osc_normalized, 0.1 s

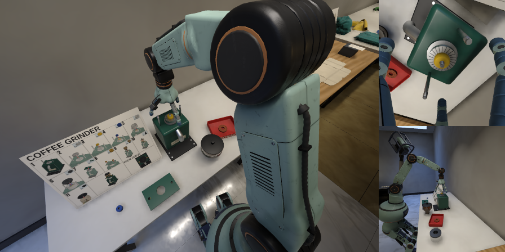R 480 105 981, 0 -1 -100, 97 24 0, 142, tips 0 -82 147, 71 41 147, -71 41 147. Base. Head -22 53. Camera 44 182 1452, 55 -22 -80, -37 -93 0

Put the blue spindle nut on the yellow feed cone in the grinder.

[-0.003, 0.008, 0.062, 0.001, 0.000, 0.018, -0.76, 0.000, 0.000, 0.000, 0.000, 0.000, 0.000, 0.000, 0.000, 0.000, 0.000, 0.000, 0.000, 0.000, 0.000]
